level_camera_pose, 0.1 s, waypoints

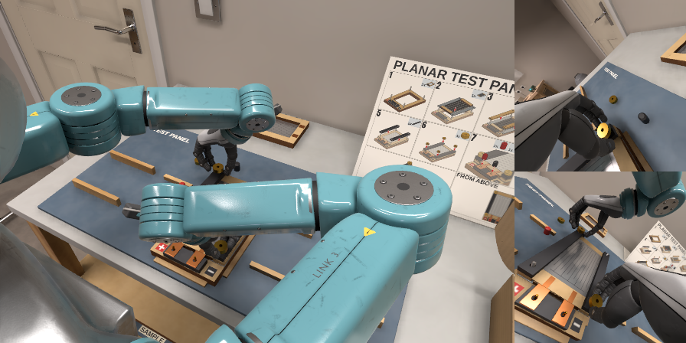R -66 545 399, -1 100 0, 60 1 80, 16, tips 13 32 123, 24 63 125, 7 62 125. L -87 546 622, 0 100 0, 88 0 -47, 31, tips 15 -24 124, 24 -70 126, 7 -70 126. Base. Camera 614, 0 67 74, 100 0 0
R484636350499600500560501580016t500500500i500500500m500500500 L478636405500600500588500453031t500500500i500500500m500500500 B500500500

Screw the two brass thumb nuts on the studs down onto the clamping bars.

R483637350500600500569500573001t505516495i498492498m500494498 L478636405500600500588500453030 B501499500
